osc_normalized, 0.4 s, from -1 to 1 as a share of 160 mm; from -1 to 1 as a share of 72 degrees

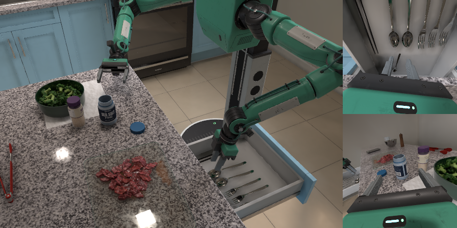R 668 50 247, 46 87 -15, 88 -47 0, 100. L 437 552 111, 25 -6 -97, 20 98 0, 34. Camera 914 1174 994, -33 -69 -64, -90 43 0

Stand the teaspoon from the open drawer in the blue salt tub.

[0.000, -0.001, 0.000, 0.000, 0.000, 0.000, -0.82, -0.027, 0.035, -0.055, -0.002, -0.004, -0.032, 0.43]
